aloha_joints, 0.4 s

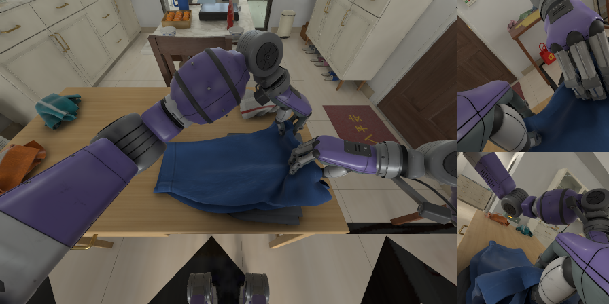R joints 11 62 14 134 107 -50 -42, 360 -160 889, 12 46 -88, 40 79 46, 1, tips 13 39 123, 20 55 125, 3 55 125, -14 52 123. L joints 95 2 -57 83 71 -80 -22, 484 -158 888, 0 1 -100, -1 100 1, 1, tips 15 -41 123, 21 -58 126, 4 -57 125, -13 -52 122. Torso joints 346. Base. Head 0 54. Camera 182 0 1216, 58 0 -81, 0 -100 0
[1.658, 0.040, -1.001, 1.455, 1.233, -1.402, -0.385, 0.01, 0.015, -0.041, 0.123, 0.021, -0.058, 0.126, 0.004, -0.057, 0.125, -0.013, -0.052, 0.122, 0.188, 1.085, 0.237, 2.344, 1.873, -0.866, -0.729, 0.01, 0.013, 0.039, 0.123, 0.020, 0.055, 0.125, 0.003, 0.055, 0.125, -0.014, 0.052, 0.123, 0.346, 0.000, 0.000, 0.000, 0.000, 0.951]

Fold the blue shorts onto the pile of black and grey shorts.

[1.644, 0.020, -1.016, 1.426, 1.213, -1.376, -0.398, 0.00, 0.021, -0.080, 0.100, 0.019, -0.032, 0.113, 0.005, -0.044, 0.119, -0.013, -0.051, 0.121, 0.140, 1.065, 0.268, 2.331, 1.859, -0.871, -0.746, 0.00, 0.021, 0.080, 0.099, 0.020, 0.031, 0.113, 0.005, 0.041, 0.118, -0.012, 0.043, 0.119, 0.346, 0.000, 0.000, 0.000, -0.001, 0.951]
